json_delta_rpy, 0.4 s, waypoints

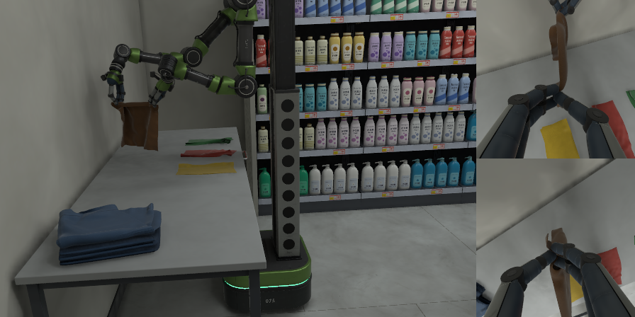R 702 40 1131, 3 -1 -100, -43 -90 0, 0, tips 0 -8 144, 12 2 146, -12 3 146. L 512 130 1132, 56 -27 -79, -43 -90 0, 0, tips 0 5 144, 12 -3 146, -12 -3 147. Base. Camera 206 2103 1452, -4 -95 -30, -100 5 -4

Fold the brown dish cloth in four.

{"right": {"position": {"x": 0.5, "y": 0.8, "z": 0.7}, "rotation": {"roll": -0.2, "pitch": -0.2, "yaw": -0.1}, "thumb": {"thumb_x": 0.0, "thumb_y": 26.7, "thumb_z": -16.6}, "index": {"index_x": 0.0, "index_y": -23.0, "index_z": -13.5}, "middle": {"middle_x": 0.0, "middle_y": -20.2, "middle_z": -11.5}}, "left": {"position": {"x": -2.2, "y": 2.1, "z": 0.3}, "rotation": {"roll": -0.1, "pitch": 0.1, "yaw": -0.1}, "thumb": {"thumb_x": 0.0, "thumb_y": -25.8, "thumb_z": -16.2}, "index": {"index_x": 0.0, "index_y": 20.9, "index_z": -12.1}, "middle": {"middle_x": 0.0, "middle_y": 22.8, "middle_z": -13.1}}, "base": {"forward": -33.4, "left": 108.8, "turn_left": 7.9}}
